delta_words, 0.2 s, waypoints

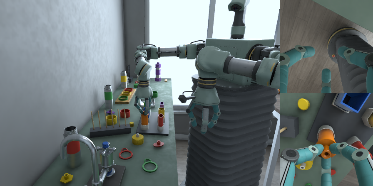R 19 430 985, 2 100 1, 98 -1 -20, 12, tips 0 -14 146, 13 7 146, -12 7 146. L 223 335 633, 0 100 0, -74 0 68, 46, tips 0 31 146, 27 -16 146, -27 -16 146. Base. Camera 546, -1 31 95, 100 2 0

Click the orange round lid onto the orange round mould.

R right 1 down 14 away 1 tipaway 0 close 12t500508496i490495495m509495495 L right 0 close 1t500499500i500500500m500500500 B500500500
